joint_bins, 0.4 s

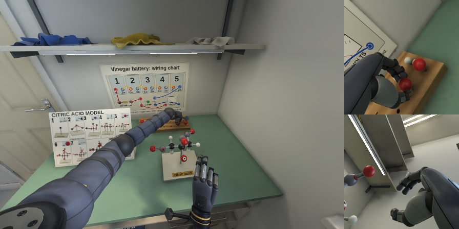R joints 43 18 -103 112 -93 -98 80, 421 21 198, 100 0 8, -8 12 99, 38, tips 15 20 124, 24 73 125, 6 73 125, -10 40 66, -22 39 59. L joints 63 23 -54 49 34 -44 25, 800 251 61, 24 3 -97, -97 1 -24, 23, tips 16 -29 124, 24 -67 125, 6 -67 125, -10 -40 63, -21 -39 57. Torso joints 710. Base. Head 22 33. Camera 133 33 591, 78 31 -55, 37 -93 0

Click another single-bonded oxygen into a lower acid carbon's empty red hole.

128 128 128 128 128 128 128 102 128 128 128 128 128 128 128 128 128 128 128 128 128 128 128 129 128 128 128 128 127 128 22 128 128 128 128 128 128 128 129 128 128 128 124 128 128 126 128 128 128 128 128 128
